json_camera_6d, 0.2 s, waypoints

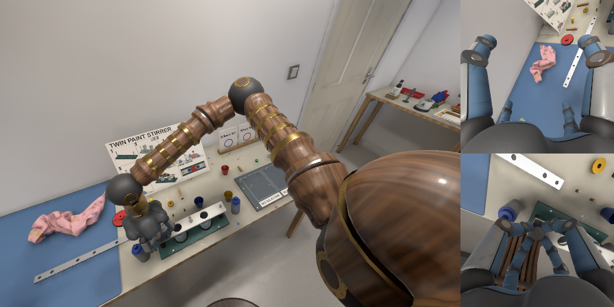R -268 297 644, 0 73 68, 99 -10 11, 30, tips 0 -25 179, 26 0 179, 0 25 179, -28 1 179. L -719 257 400, 15 -17 97, 99 -2 -15, 195, tips 0 110 179, 110 0 179, 0 -110 179, -110 0 179. Base. Camera 772, 0 -73 -68
{"right": {"position": [-0.268, 0.297, 0.644], "rotation": [-0.155, -0.673, 0.723, 0.988, -0.104, 0.114], "gripper": 0.030, "thumb": [0.000, -0.025, 0.179], "index": [0.026, 0.000, 0.179], "middle": [0.000, 0.025, 0.179], "ring": [-0.028, 0.001, 0.179]}, "left": {"position": [-0.719, 0.257, 0.400], "rotation": [-0.041, -0.985, -0.168, 0.988, -0.015, -0.154], "gripper": 0.195, "thumb": [0.000, 0.110, 0.179], "index": [0.110, 0.000, 0.179], "middle": [0.000, -0.110, 0.179], "ring": [-0.110, 0.000, 0.179]}, "base": [0.000, 0.000, 0.000]}

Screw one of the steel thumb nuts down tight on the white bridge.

{"right": {"position": [-0.268, 0.297, 0.645], "rotation": [0.174, -0.670, 0.721, 0.985, 0.119, -0.127], "gripper": 0.023, "thumb": [0.000, -0.022, 0.179], "index": [0.028, 0.000, 0.179], "middle": [0.000, 0.021, 0.179], "ring": [-0.029, 0.000, 0.179]}, "left": {"position": [-0.719, 0.256, 0.400], "rotation": [-0.042, -0.985, -0.169, 0.988, -0.016, -0.154], "gripper": 0.195, "thumb": [0.000, 0.110, 0.179], "index": [0.110, 0.000, 0.179], "middle": [0.000, -0.110, 0.179], "ring": [-0.110, 0.000, 0.179]}, "base": [0.000, 0.000, 0.000]}
